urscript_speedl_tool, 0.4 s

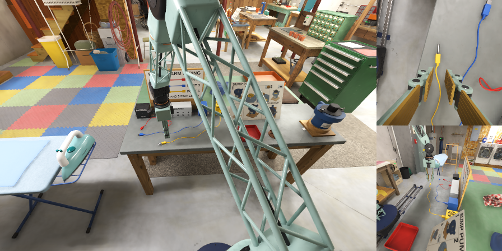R -143 731 684, 1 100 1, -22 0 98, 30. Camera 824, 0 69 72, 100 0 0

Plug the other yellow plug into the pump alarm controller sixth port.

speedl(in_tool([0.047, -0.015, 0.009, 0.01, 0.01, -0.18]), a=5)
rq_move(212)
